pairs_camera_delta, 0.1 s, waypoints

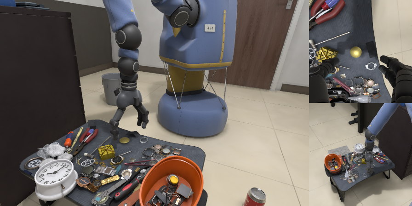R -103 107 730, -3 92 39, 68 -27 68, 115, tips 0 -72 177, 15 65 178, -15 65 178. Camera 717, 3 -91 -40

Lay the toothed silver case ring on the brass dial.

position x=+18 y=+2 z=+1 rotation rx=-0.2 ry=+13.0 rz=+5.5 grip=-23 thumb thumb_x=+0 thumb_y=+10 thumb_z=+0 index index_x=+0 index_y=-16 index_z=+0 middle middle_x=+0 middle_y=-16 middle_z=+0
